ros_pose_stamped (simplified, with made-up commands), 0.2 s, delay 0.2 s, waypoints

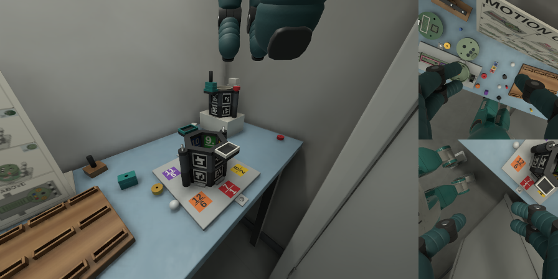R 277 -67 291, 0 -1 -100, 96 -28 0, 53, tips 0 -35 145, 12 35 147, -12 34 146. L 287 532 341, -1 0 -100, 79 -62 0, 62, tips 0 40 145, 12 -39 146, -12 -39 146. Base. Head -14 30. Camera 196 -22 275, 84 -21 -50, -24 -97 0
right_pose: {position: {x: 0.2771, y: -0.0675, z: 0.2907}, orientation: {x: 0.801, y: 0.598, z: -0.004, w: 0.001}}
right_gripper: {position: 0.0526}
right_thumb: {thumb_x: 0.0000, thumb_y: -0.0352, thumb_z: 0.1450}
right_index: {index_x: 0.0115, index_y: 0.0346, index_z: 0.1469}
right_middle: {middle_x: -0.0115, middle_y: 0.0344, middle_z: 0.1465}
left_pose: {position: {x: 0.2870, y: 0.5316, z: 0.3410}, orientation: {x: 0.899, y: 0.438, z: -0.004, w: 0.001}}
left_gripper: {position: 0.0619}
left_thumb: {thumb_x: 0.0000, thumb_y: 0.0404, thumb_z: 0.1454}
left_index: {index_x: 0.0115, index_y: -0.0387, index_z: 0.1462}
left_middle: {middle_x: -0.0115, middle_y: -0.0387, middle_z: 0.1462}
base: {forward: 0.0000, left: 0.0000, turn_left: 0.000}
head: {pan: -0.244, tilt: 0.523}

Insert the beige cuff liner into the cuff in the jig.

right_pose: {position: {x: 0.2767, y: -0.0678, z: 0.2904}, orientation: {x: 0.801, y: 0.598, z: -0.004, w: 0.000}}
right_gripper: {position: 0.0533}
right_thumb: {thumb_x: 0.0000, thumb_y: -0.0351, thumb_z: 0.1451}
right_index: {index_x: 0.0115, index_y: 0.0349, index_z: 0.1470}
right_middle: {middle_x: -0.0115, middle_y: 0.0350, middle_z: 0.1465}
left_pose: {position: {x: 0.2576, y: 0.6238, z: 0.3300}, orientation: {x: 0.847, y: 0.532, z: -0.001, w: 0.000}}
left_gripper: {position: 0.0624}
left_thumb: {thumb_x: 0.0000, thumb_y: 0.0403, thumb_z: 0.1456}
left_index: {index_x: 0.0115, index_y: -0.0392, index_z: 0.1461}
left_middle: {middle_x: -0.0115, middle_y: -0.0392, middle_z: 0.1461}
base: {forward: -0.0001, left: 0.0002, turn_left: 0.000}
head: {pan: -0.246, tilt: 0.523}
